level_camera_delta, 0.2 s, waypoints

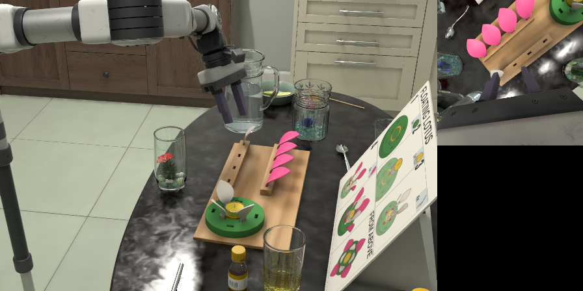R 40 621 1288, 32 91 -26, -64 0 -77, 47. Camera 742, 0 48 88, 100 0 0

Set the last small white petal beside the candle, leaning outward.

R507508523500463500500
